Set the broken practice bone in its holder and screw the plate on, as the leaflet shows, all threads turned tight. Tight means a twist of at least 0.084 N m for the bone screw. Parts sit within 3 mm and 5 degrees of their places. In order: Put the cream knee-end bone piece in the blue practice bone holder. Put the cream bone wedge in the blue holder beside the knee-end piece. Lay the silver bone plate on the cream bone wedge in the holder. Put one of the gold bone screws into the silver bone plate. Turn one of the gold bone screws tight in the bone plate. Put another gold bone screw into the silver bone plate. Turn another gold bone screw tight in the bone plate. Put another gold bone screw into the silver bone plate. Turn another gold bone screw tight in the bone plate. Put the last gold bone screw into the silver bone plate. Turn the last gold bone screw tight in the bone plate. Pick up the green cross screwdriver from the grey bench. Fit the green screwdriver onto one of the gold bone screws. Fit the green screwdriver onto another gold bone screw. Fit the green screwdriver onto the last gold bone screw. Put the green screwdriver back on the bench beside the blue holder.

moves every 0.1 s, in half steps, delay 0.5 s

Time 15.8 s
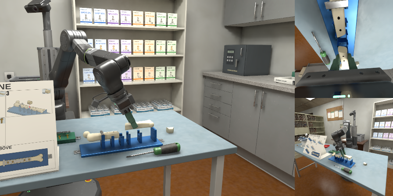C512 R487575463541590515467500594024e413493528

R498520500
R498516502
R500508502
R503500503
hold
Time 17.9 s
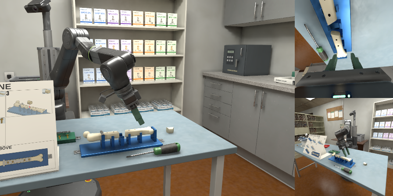C512 R497572472544589511474501597044e416489535

R558536551501512496500
R542536536501510496500
R527534521501508496500
R512524510
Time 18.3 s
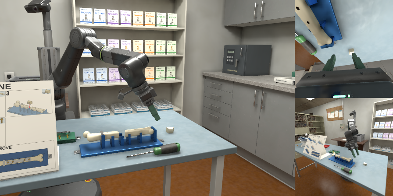C512 R514574488547588507484501599054e422489544

R503508503
hold
R498498500
hold
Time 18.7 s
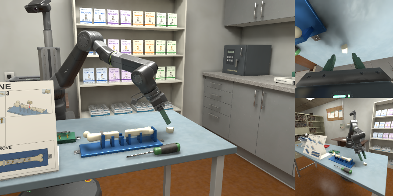C512 R524582496550587504492500600054e429493547

R498500500
R498504500
R498508500500502500500
R500510500
R500510502
R500508502498500500493
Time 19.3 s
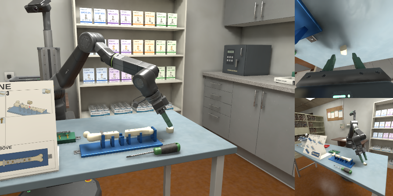C512 R525584496550586504492500600054e429494547

R500508502
R500508502
R500508500500500500494
R500508502
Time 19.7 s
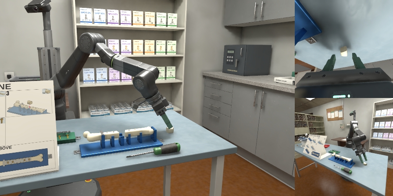C512 R525586496550587504493500600054e430495547

R500508502
R500506502
hold
hold
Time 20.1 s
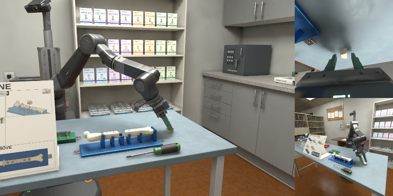C512 R526589496550587503493501600041e431496547

R498498500500500500480
hold
hold
hold
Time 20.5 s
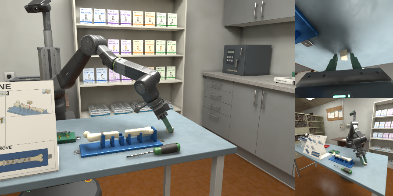C512 R527590496550587503493500600041e432497547

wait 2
R496496501
R496482501500500500496
R496464501
R486448493500496500500
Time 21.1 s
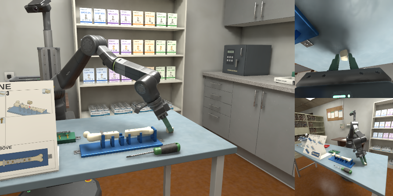C512 R527591496549587503493500600024e432497546

R472436482500492500500
R453432469500490498500
R438438458500490500500
R428448452502490500500
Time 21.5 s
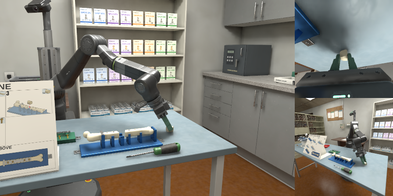C512 R526587496549587503493500600024e431496547

R426458448502490500500
R423468447500490500500
R421474447500490500500
R419480446500490500500
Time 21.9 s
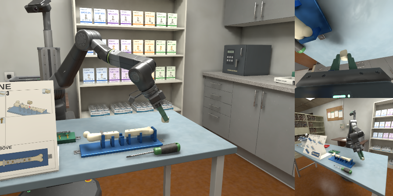C512 R517574490549587506486501599024e423489545

R417486444500488500500
R419494444500488500500
R420502443500490500500
R428514452500492500500
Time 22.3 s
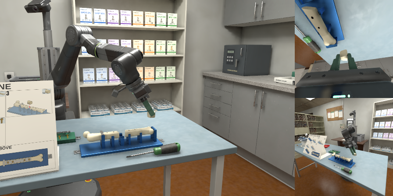C512 R501567478549587511479500598024e414485539

R443524463500492500500
R465530479
R484530491498498500500
R496520499
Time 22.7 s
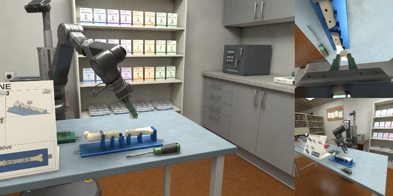C512 R485565467548586515471500596024e408485533

R498506500
hold
hold
R498502502
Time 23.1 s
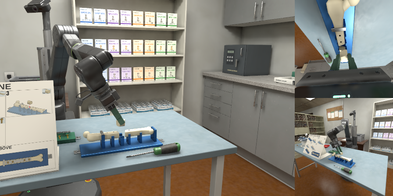C512 R475571459547586517467500594024e404487527

R498506502
R498510502
R498510500
R500510498
R499512494
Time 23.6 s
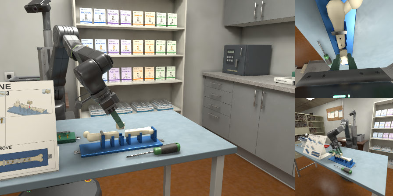C512 R475573459547587516467500594024e405488526

R499516496
R498518500
R498516502
R498512500
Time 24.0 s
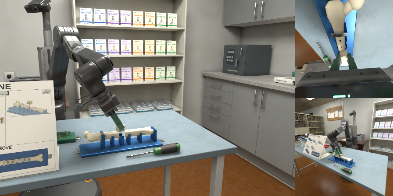C512 R475575459547587516467500594024e405489526

hold
R497504503502500502500
hold
hold
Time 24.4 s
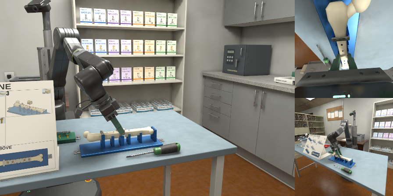C512 R475579459547587517467500594024e406490524

R498498502500500500511
hold
hold
hold
